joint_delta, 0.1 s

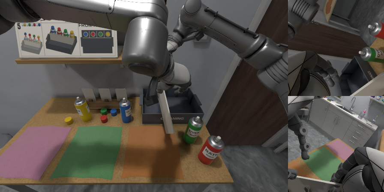R joints 87 49 -52 90 131 -87 -36, 581 -67 297, -19 0 -98, -28 96 6, 0, tips 17 41 133, 23 57 135, 6 56 135, -11 55 131. L joints 118 44 -79 117 -105 57 -159, 483 -89 300, 56 11 -82, -18 98 0, 41, tips 14 -23 134, 25 -80 135, 6 -81 135, -11 -81 131. Torso joints 604. Base. Head 0 38. Camera 142 -1 545, 79 0 -62, 0 -100 0

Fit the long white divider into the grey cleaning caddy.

R500500500499501499500500t499533483i497477488m499492496r500497499 L487502494494486492499495t500495500i500503500m500502500r500505500 B500500500 E500500
